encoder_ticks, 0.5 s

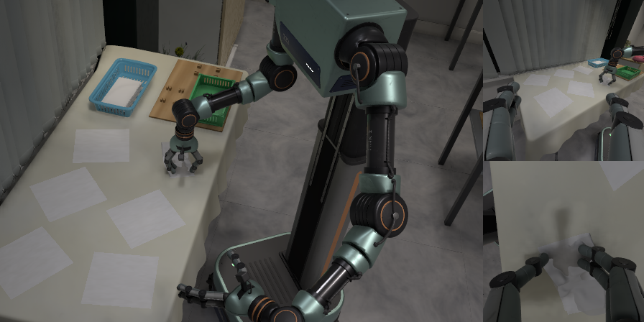R joints -9 -5 86 -5 -77 23, 352 -204 767, 0 0 -100, 93 -38 0, 43, tips 0 -31 145, 12 30 146, -12 29 146. L joints 8 43 56 121 -86 -16, 490 381 1027, 38 -89 -23, -92 -40 1, 126, tips 0 75 145, 12 -74 147, -12 -74 147. Torso joints 873. Base. Camera 801 1038 2064, -34 -64 -68, -92 38 11
1948,1990,3023,1989,1172,2304,43,0,-31,145,12,30,146,-12,29,146,2143,2532,2689,3429,1071,1870,126,0,75,145,12,-74,147,-12,-74,147,873,0,0,2048

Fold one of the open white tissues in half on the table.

1939,1986,3039,1986,1165,2303,7,0,-9,139,12,13,142,-12,12,142,2143,2532,2689,3428,1071,1870,126,0,75,145,12,-74,147,-12,-74,147,873,0,0,2048
